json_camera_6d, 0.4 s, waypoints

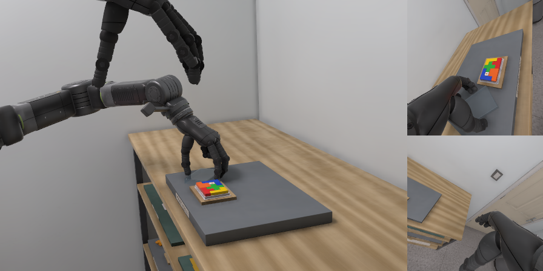R -72 -75 571, 6 97 24, 100 -6 2, 96, tips 15 -12 123, 21 106 124, 4 106 125, -13 107 122, -28 104 102. L -2 89 1119, 6 97 25, -88 -7 46, 68, tips 15 -5 124, 23 -88 125, 6 -89 125, -10 -40 66, -21 -39 60. Camera 401, -6 -97 -24
{"right": {"position": [-0.072, -0.075, 0.571], "rotation": [-0.039, -0.239, 0.970, 0.998, -0.063, 0.024], "gripper": 0.096, "thumb": [0.015, -0.012, 0.123], "index": [0.021, 0.106, 0.124], "middle": [0.004, 0.106, 0.125], "ring": [-0.013, 0.107, 0.122], "little": [-0.028, 0.104, 0.102]}, "left": {"position": [-0.002, 0.089, 1.119], "rotation": [-0.466, 0.243, -0.851, -0.883, -0.066, 0.464], "gripper": 0.068, "thumb": [0.015, -0.005, 0.124], "index": [0.023, -0.088, 0.125], "middle": [0.006, -0.089, 0.125], "ring": [-0.010, -0.040, 0.066], "little": [-0.021, -0.039, 0.060]}}

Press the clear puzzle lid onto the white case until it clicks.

{"right": {"position": [-0.072, -0.075, 0.571], "rotation": [-0.039, -0.240, 0.970, 0.998, -0.065, 0.024], "gripper": 0.096, "thumb": [0.015, -0.012, 0.123], "index": [0.021, 0.106, 0.124], "middle": [0.004, 0.106, 0.125], "ring": [-0.013, 0.107, 0.122], "little": [-0.028, 0.104, 0.102]}, "left": {"position": [-0.001, 0.091, 1.119], "rotation": [-0.466, 0.243, -0.851, -0.883, -0.066, 0.465], "gripper": 0.064, "thumb": [0.015, -0.008, 0.124], "index": [0.023, -0.084, 0.125], "middle": [0.006, -0.086, 0.125], "ring": [-0.010, -0.040, 0.066], "little": [-0.021, -0.039, 0.060]}}
